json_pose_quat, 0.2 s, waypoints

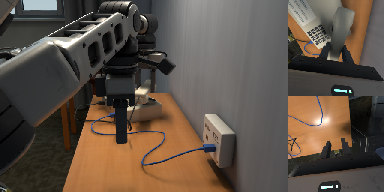R 359 -259 132, 0 0 -100, -20 -98 0, 33. L 511 80 116, 0 0 -100, 87 -50 0, 37. Base. Camera 273 -698 347, 27 91 -30, 96 -28 0
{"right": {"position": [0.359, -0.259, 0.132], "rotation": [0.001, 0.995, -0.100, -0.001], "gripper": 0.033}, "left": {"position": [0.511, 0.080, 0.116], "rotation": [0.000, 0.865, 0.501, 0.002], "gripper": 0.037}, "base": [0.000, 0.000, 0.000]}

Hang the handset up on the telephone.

{"left": {"position": [0.514, 0.104, 0.117], "rotation": [0.000, 0.821, 0.571, 0.002], "gripper": 0.027}}
